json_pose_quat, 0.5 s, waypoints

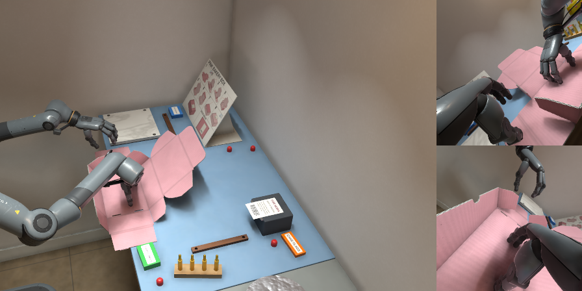R 581 4 878, 2 0 -100, 5 100 0, 79, tips 15 -1 124, 28 94 125, 6 93 124, -17 96 121. L 531 236 959, 39 -12 -91, -87 28 -41, 62, tips 16 -8 124, 27 -87 125, 6 -87 125, -16 -86 121. Base. Camera 467 -1267 2059, 27 75 -60, 95 -31 4
{"right": {"position": [0.581, 0.004, 0.878], "rotation": [0.010, 0.027, 1.000, 0.002], "gripper": 0.079, "thumb": [0.015, -0.001, 0.124], "index": [0.028, 0.094, 0.125], "middle": [0.006, 0.093, 0.124], "ring": [-0.017, 0.096, 0.121]}, "left": {"position": [0.531, 0.236, 0.959], "rotation": [0.123, -0.577, 0.790, -0.167], "gripper": 0.062, "thumb": [0.016, -0.008, 0.124], "index": [0.027, -0.087, 0.125], "middle": [0.006, -0.087, 0.125], "ring": [-0.016, -0.086, 0.121]}, "base": [0.000, 0.000, 0.000]}

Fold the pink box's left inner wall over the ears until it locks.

{"right": {"position": [0.580, 0.000, 0.862], "rotation": [0.003, 0.030, 1.000, -0.003], "gripper": 0.081, "thumb": [0.016, -0.003, 0.124], "index": [0.028, 0.095, 0.124], "middle": [0.006, 0.094, 0.125], "ring": [-0.017, 0.095, 0.121]}, "left": {"position": [0.493, 0.277, 0.910], "rotation": [0.213, -0.538, 0.761, -0.293], "gripper": 0.063, "index": [0.027, -0.086, 0.125], "ring": [-0.016, -0.085, 0.121]}}
